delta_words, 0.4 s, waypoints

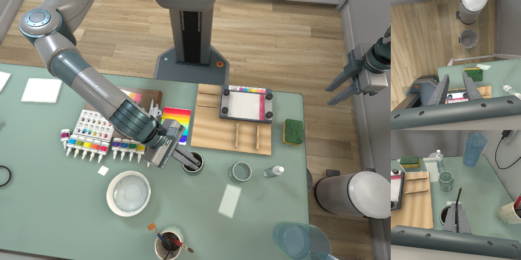R -10 638 100, 56 78 -28, -45 0 -89, 5. L 440 593 317, 0 100 0, -8 0 -100, 40. Base. Camera 770, -1 95 32, 100 1 0

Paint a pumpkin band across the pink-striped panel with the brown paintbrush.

R left 1 up 1 close 5 L left 1 up 1 B500500500
